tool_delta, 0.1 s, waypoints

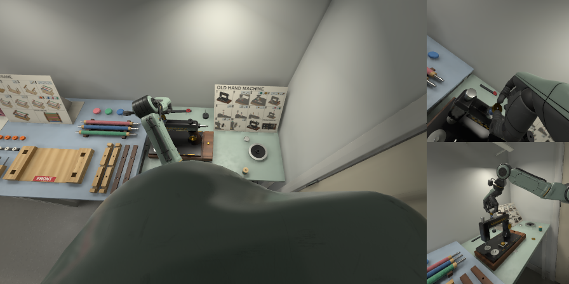R -254 710 516, 0 100 0, 7 0 100, 9, tips 21 35 129, 24 74 131, 8 54 76, -14 52 68. Base. Camera 982, 0 88 47, 100 0 0

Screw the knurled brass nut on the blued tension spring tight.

R501501501500500480502t500498500i500501500m500499501r500500500 B499500500
